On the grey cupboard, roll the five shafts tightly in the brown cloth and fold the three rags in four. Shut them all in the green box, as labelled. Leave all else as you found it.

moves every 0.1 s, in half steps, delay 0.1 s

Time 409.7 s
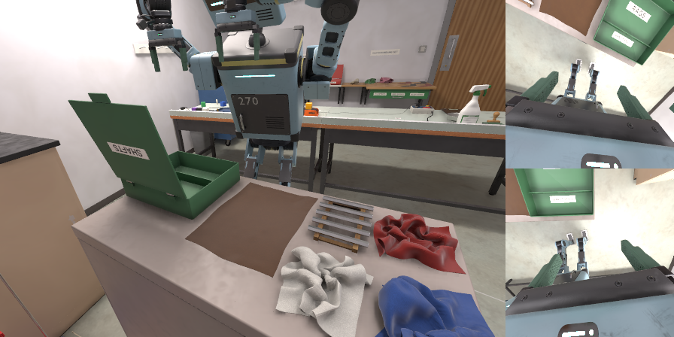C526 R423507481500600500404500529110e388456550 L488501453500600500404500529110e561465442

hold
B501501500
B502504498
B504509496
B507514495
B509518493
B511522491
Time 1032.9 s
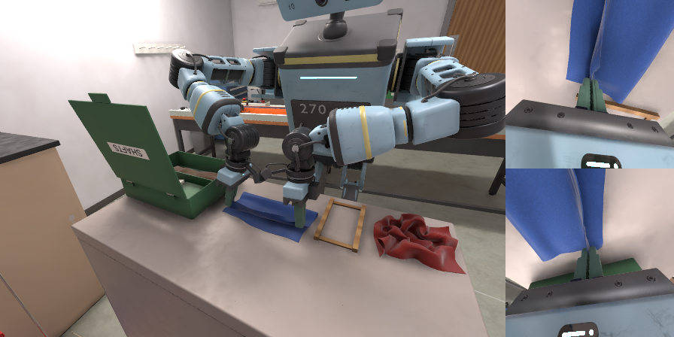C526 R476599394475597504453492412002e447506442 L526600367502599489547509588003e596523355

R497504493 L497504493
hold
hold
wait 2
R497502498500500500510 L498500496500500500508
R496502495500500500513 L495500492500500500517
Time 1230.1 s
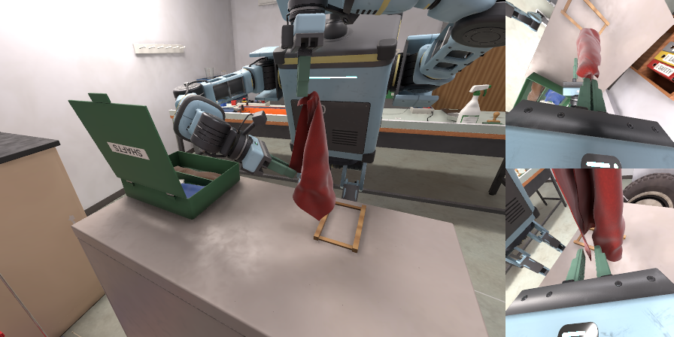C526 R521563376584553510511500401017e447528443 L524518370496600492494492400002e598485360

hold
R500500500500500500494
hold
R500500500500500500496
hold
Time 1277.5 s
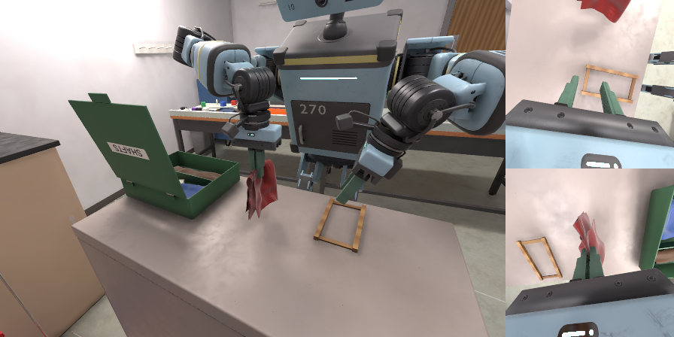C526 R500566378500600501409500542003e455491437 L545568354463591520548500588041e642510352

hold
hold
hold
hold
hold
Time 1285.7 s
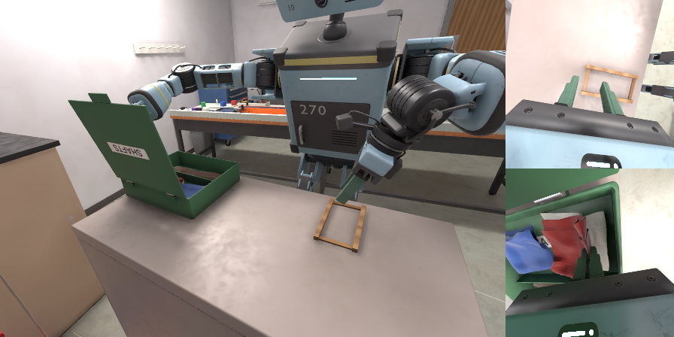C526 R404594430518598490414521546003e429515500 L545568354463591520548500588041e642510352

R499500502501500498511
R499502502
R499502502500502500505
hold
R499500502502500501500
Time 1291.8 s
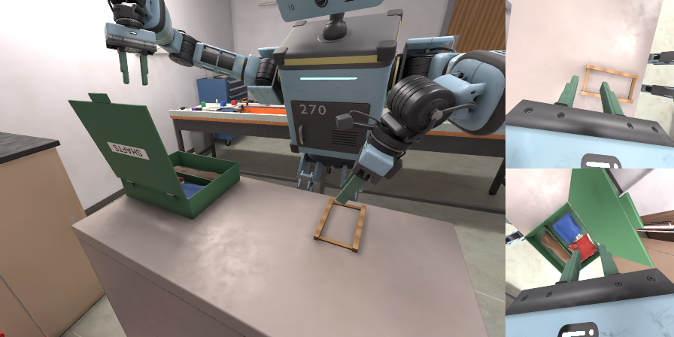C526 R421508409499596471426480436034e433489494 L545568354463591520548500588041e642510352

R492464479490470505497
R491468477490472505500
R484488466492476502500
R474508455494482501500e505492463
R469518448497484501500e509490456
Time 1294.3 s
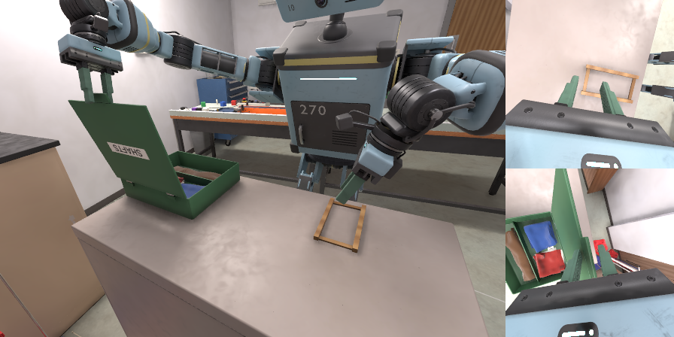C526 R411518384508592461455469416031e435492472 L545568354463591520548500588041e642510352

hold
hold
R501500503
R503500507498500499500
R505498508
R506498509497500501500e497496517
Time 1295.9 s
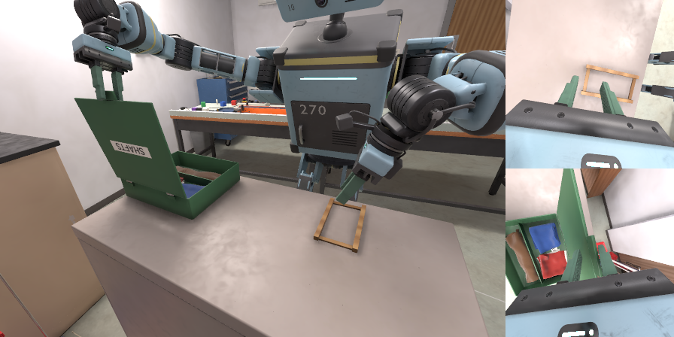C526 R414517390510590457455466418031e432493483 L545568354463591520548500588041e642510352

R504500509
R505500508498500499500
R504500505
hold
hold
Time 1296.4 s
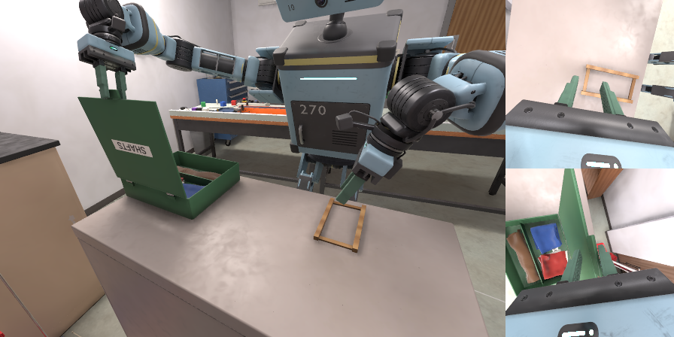C526 R415517392510589456455464418031e432494485 L545568354463591520548500588041e642510352

R507498511497500501500
R512496522496498500500
R515496526494498498500
R513498525494498498500
R514500523494498498500
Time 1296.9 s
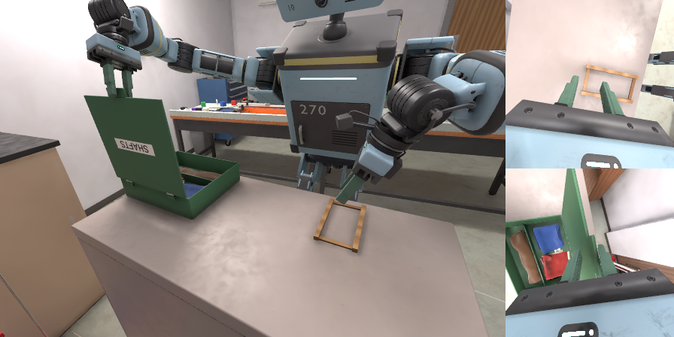C526 R418517397511587452456461419031e431497492 L545568354463591520548500588041e642510352

R514500523
R513500525497498498500
R513502525494498498500
R511502524494498498500
R511502524496498500500
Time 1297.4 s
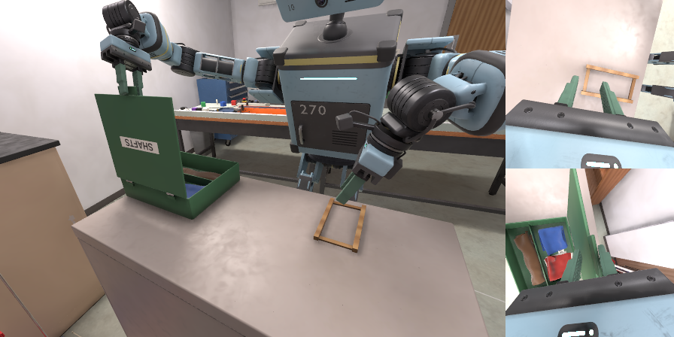C526 R421517404513585448457458420031e431500501 L545568354463591520548500588041e642510352

R513504525496498500500
R516506527494498498500
R517506532492498497500
R520508536492498497500
R522512540492496497500
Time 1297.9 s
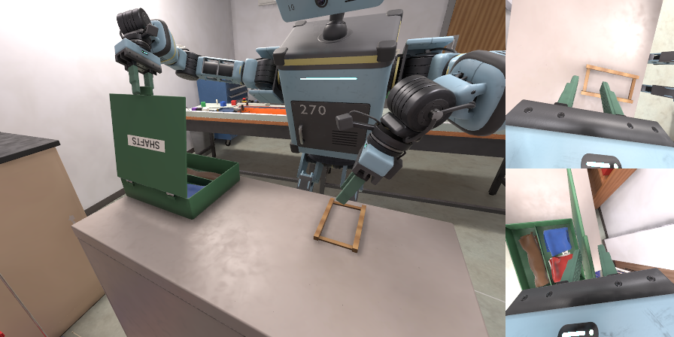C526 R425518411514581444458454422031e431504509 L545568354463591520548500588041e642510352

R524516544491496499500
R524518544489496498500
R524520544489496498500
R525524547489496498500
R526528549489494498500
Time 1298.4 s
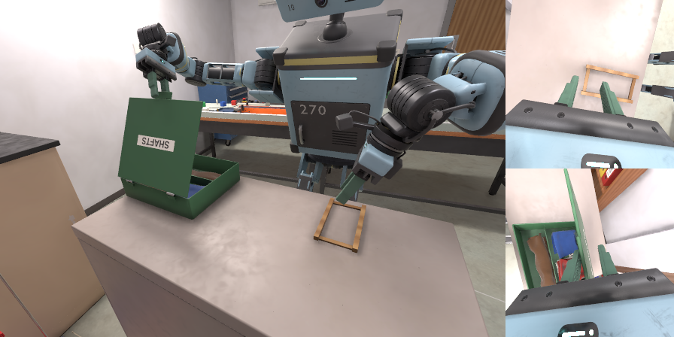C526 R433524424518575436460446426031e437514528 L545568354463591520548500588041e642510352

R526532549488494497500e534544562 Le502500501
R526536549488496497500
R523538545489494498500
R523542543489494498500
R524544541488494500500
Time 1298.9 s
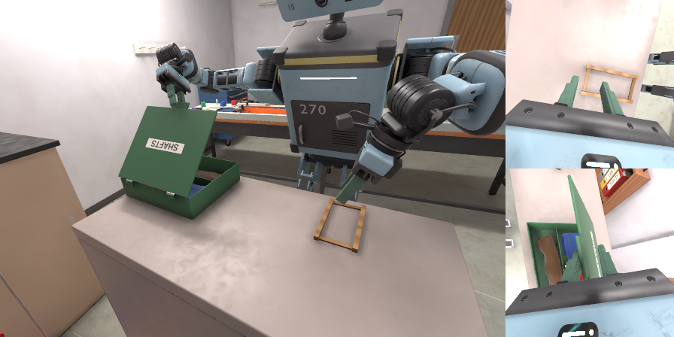C526 R439533436522568430462440430031e445523542 L545568354463591520548500588041e642510352

R522546540488494500500
R520548539490496501500
R519550538492498502500e555542540
R516552534491500504500
R516552531491500504500
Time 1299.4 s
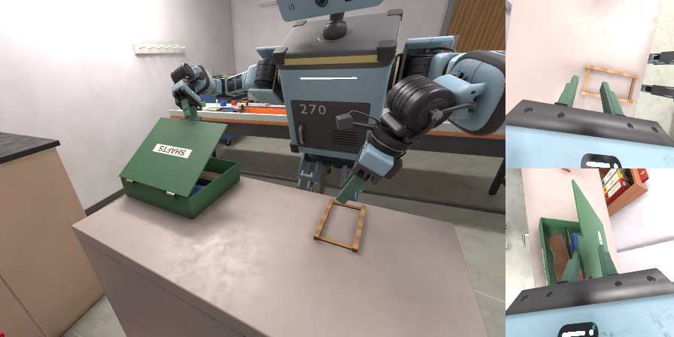C526 R445548447523559423465431436031e463536557 L545568354463591520548500588041e642510352

R515550528492500505500
R514548523495500504500
R511550521495500504500e544528516
R510550518493500503500
R509544515493500503500
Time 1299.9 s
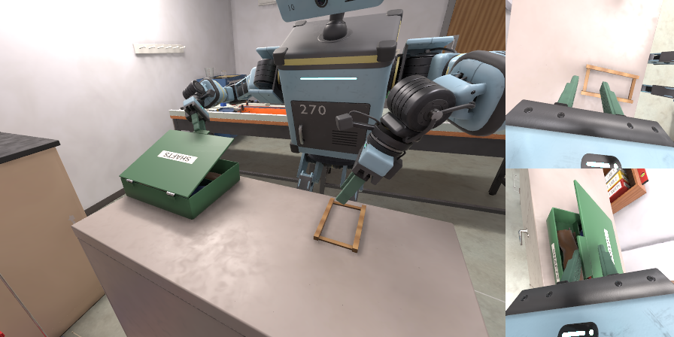C526 R449562454521555419468426441031e477544563 L545568354463591520548500588041e642510352

R508540514495498504500e530506512
R505538510495500504500e520488513
R503534507496500502500e512480515
R503530507497500501500e506484509
R503526507496500502500e507488507
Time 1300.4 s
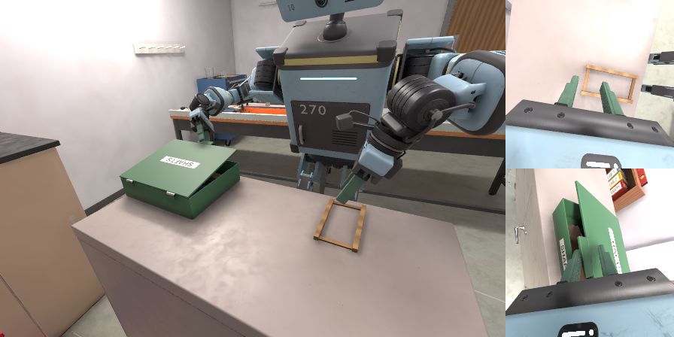C526 R450572456520552417470422445031e482542566 L545568354463591520548500588041e642510352

R502522504e506492506
R501516503e502494504
R501508503e501494503
hold
hold
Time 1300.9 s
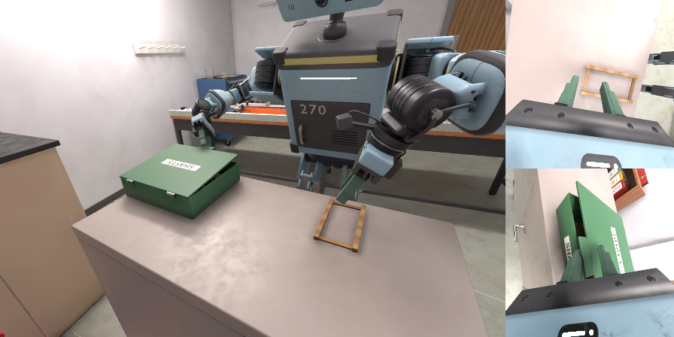C526 R450575457520551416470421446031e483541567 L545568354463591520548500588041e642510352

hold
R498500499499500502500
R500504500e499494502
R500508500497500501500e499494502
R500510500e496490502
R499510502499500502500e496488502
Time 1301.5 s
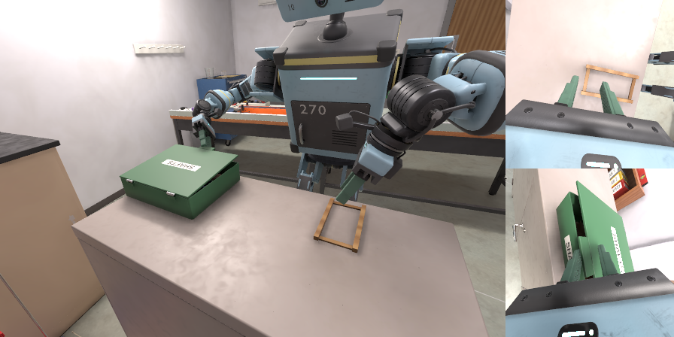C526 R450576457520549415471420447031e482539567 L545568354463591520548500588041e642510352

R500510500499500502500e496490502
R500512500e498492503
R500510500497500501500e497494501
R500510500e496490502
R502512501
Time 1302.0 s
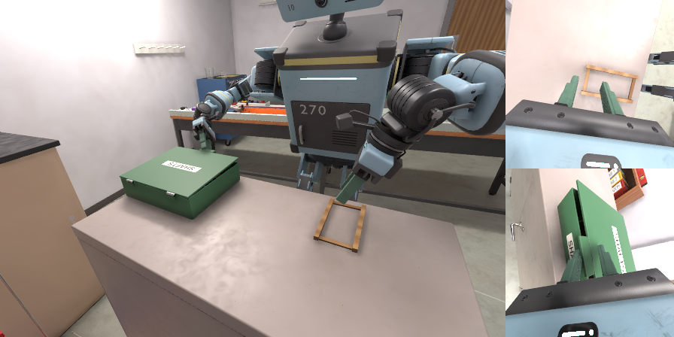C526 R450579457519548415472419448031e482537567 L545568354463591520548500588041e642510352

R501512503499500502500
R499510502
R500510500
R500510500
R500512500499500502500
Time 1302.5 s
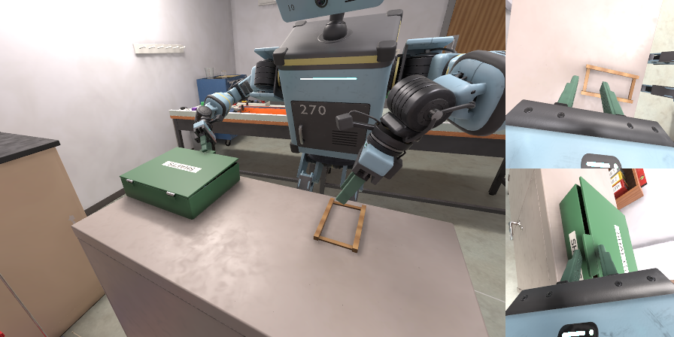C526 R450582458518548414472419449031e482538567 L545568354463591520548500588041e642510352

R500500500500500500497
hold
hold
R500502500
hold
hold
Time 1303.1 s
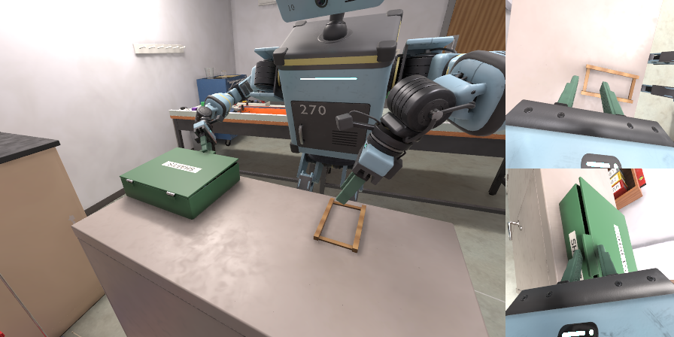C526 R450582458518547414472418450029e482538567 L545568354463591520548500588041e642510352

hold
R500504500
R500508500
R500510500
R500512500
R500512500
R500512500
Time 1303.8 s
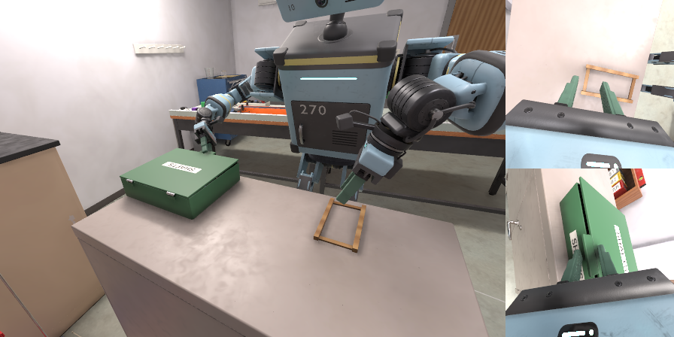C526 R450583458518547414473418450029e482539567 L546568354463591520548500588041e642510352

R500508500
R502508501
R500510500
R500512500
R502514501
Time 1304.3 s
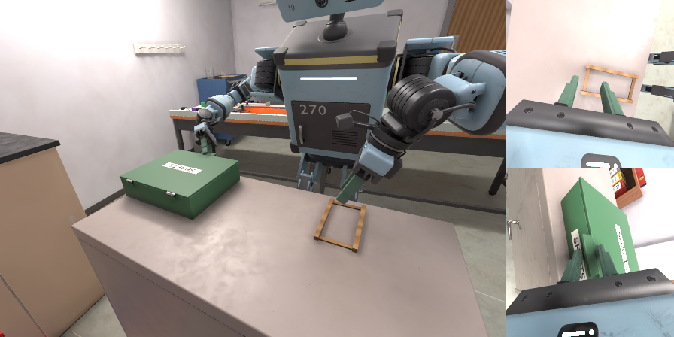C526 R450584458518546413473418450031e482540567 L546568354463591520548500588041e642510352

R500518500
R498500499500500500508
R498500499503500499500
R500502500
R500502500503500499510
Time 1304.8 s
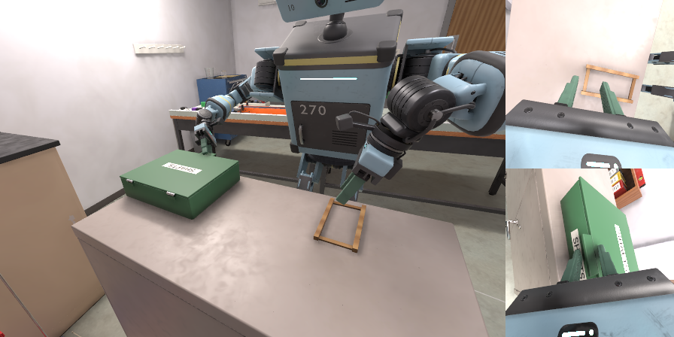C526 R450584458518546413473417451030e483540567 L545568354463591520548500588041e642510352

hold
R500500500500500500490
hold
hold
R499496513503500499509 L506490506499500502509
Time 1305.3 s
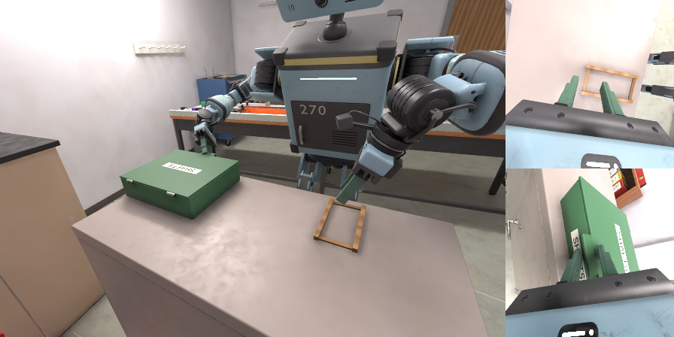C526 R450584457518546413473418450031e483540567 L545568354463591520548500588041e642510352

R496488526503500499510 L512478510498500503519
R495484530 L518472513497500505500
R495484530 L516472515498500506512
R494484529 L515472514498500506500
R492482528501498498518 L515474514498500503510
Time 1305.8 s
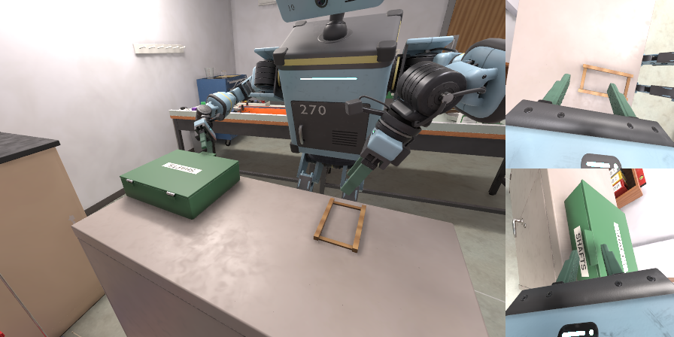C526 R449581464518547414473418449041e487538569 L549562357459589518548504588070e647509354

R492468521505498496500 L522472521498500503500
R493452515509500494521 L528470530497500505510
R493446512513500494500 L533470535496500507500
R493446512514500492520 L533470535497502505510e540488518
R491446511513500491500 L531470534497502505500e539486520
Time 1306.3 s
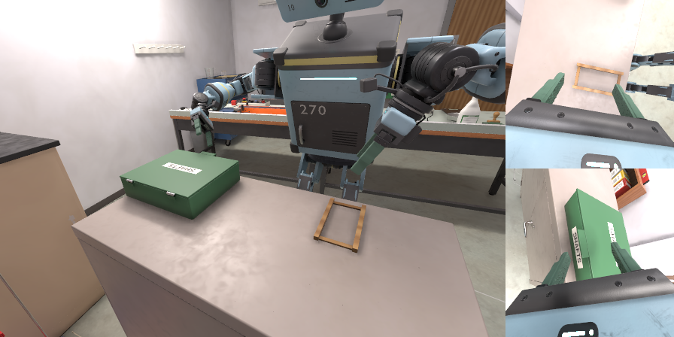C526 R447568470521554419469425442090e486529571 L557553366454588515547510587100e659506358

R491448511511500493520 L531470534497500505510
R491448511511500493500 L531470534498500506500
R494450510511500493500 L529472533498500506500
R496468507508500495500 L519482519
hold
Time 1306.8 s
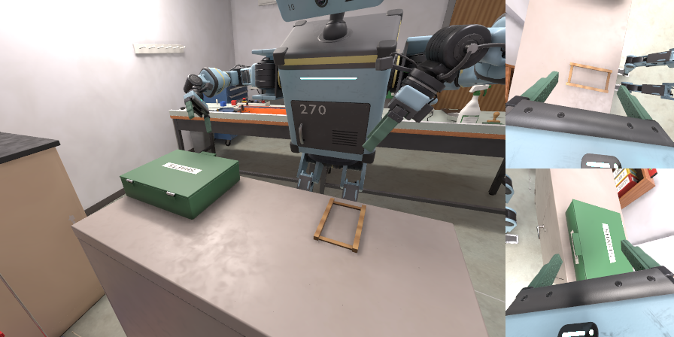C526 R445555473524561425465433434110e483520571 L564545374450586513547514587110e668505364

hold
hold
L500500500
hold
hold
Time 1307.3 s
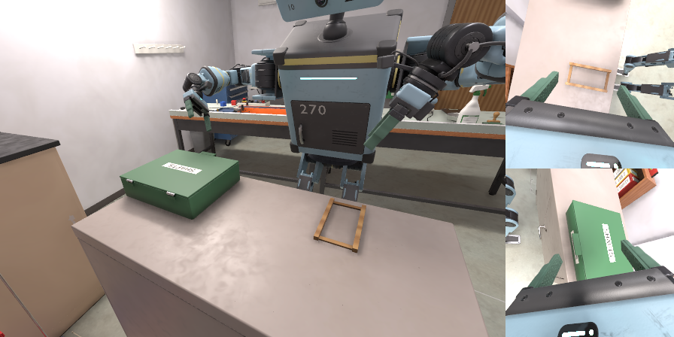C526 R445555473525561425465433434110e483520571 L564545374450586513547514587110e668505364

hold
hold
hold
hold
hold
